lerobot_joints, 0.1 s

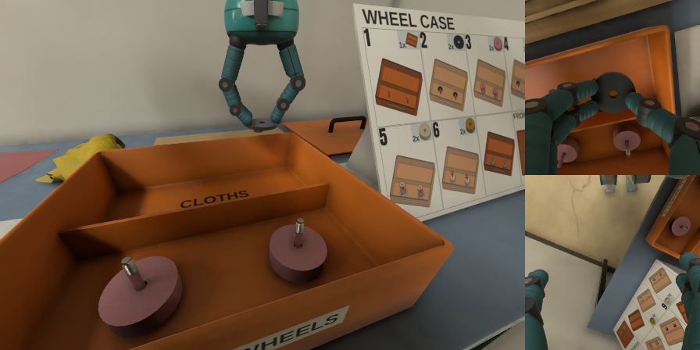R joints 111 52 -48 115 123 -110 8, 293 -83 343, 0 0 -100, 0 100 0, 126, tips 0 -75 146, 12 74 147, -12 74 147. L joints 82 83 -65 122 -82 87 12, 383 277 134, 1 0 -100, 70 -71 0, 27, tips 0 22 145, 12 -23 147, -12 -22 147. Torso joints 480. Base. Head 45 30. Camera 172 64 199, 61 61 -50, 71 -71 0
{"right_j1.pos": 111.3, "right_j2.pos": 51.9, "right_j3.pos": -48.4, "right_j4.pos": 114.5, "right_j5.pos": 123.4, "right_j6.pos": -110.1, "right_j7.pos": 7.7, "right_grip.pos": 100, "right_thumb_x.pos": 0.0, "right_thumb_y.pos": -74.9, "right_thumb_z.pos": 145.6, "right_index_x.pos": 11.5, "right_index_y.pos": 73.6, "right_index_z.pos": 146.7, "right_middle_x.pos": -11.5, "right_middle_y.pos": 73.6, "right_middle_z.pos": 146.7, "left_j1.pos": 81.9, "left_j2.pos": 83.0, "left_j3.pos": -65.1, "left_j4.pos": 121.5, "left_j5.pos": -82.0, "left_j6.pos": 87.4, "left_j7.pos": 12.0, "left_grip.pos": 21, "left_thumb_x.pos": 0.0, "left_thumb_y.pos": 22.0, "left_thumb_z.pos": 145.2, "left_index_x.pos": 11.5, "left_index_y.pos": -22.6, "left_index_z.pos": 146.6, "left_middle_x.pos": -11.5, "left_middle_y.pos": -21.7, "left_middle_z.pos": 146.6, "t1.pos": 479.6, "forward.pos": 0.0, "left.pos": 0.0, "turn_left.pos": 0.0, "pan.pos": 45.0, "tilt.pos": 30.0}

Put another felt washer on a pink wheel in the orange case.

{"right_j1.pos": 111.3, "right_j2.pos": 51.9, "right_j3.pos": -48.3, "right_j4.pos": 114.6, "right_j5.pos": 123.5, "right_j6.pos": -110.1, "right_j7.pos": 7.8, "right_grip.pos": 100, "right_thumb_x.pos": 0.0, "right_thumb_y.pos": -74.9, "right_thumb_z.pos": 145.6, "right_index_x.pos": 11.5, "right_index_y.pos": 73.6, "right_index_z.pos": 146.8, "right_middle_x.pos": -11.5, "right_middle_y.pos": 73.6, "right_middle_z.pos": 146.8, "left_j1.pos": 82.9, "left_j2.pos": 80.9, "left_j3.pos": -64.6, "left_j4.pos": 126.0, "left_j5.pos": -82.0, "left_j6.pos": 87.8, "left_j7.pos": 18.7, "left_grip.pos": 10, "left_thumb_x.pos": 0.0, "left_thumb_y.pos": 14.0, "left_thumb_z.pos": 143.0, "left_index_x.pos": 11.5, "left_index_y.pos": -16.1, "left_index_z.pos": 144.7, "left_middle_x.pos": -11.5, "left_middle_y.pos": -15.3, "left_middle_z.pos": 144.8, "t1.pos": 479.5, "forward.pos": 0.0, "left.pos": 0.0, "turn_left.pos": 0.0, "pan.pos": 45.0, "tilt.pos": 30.0}
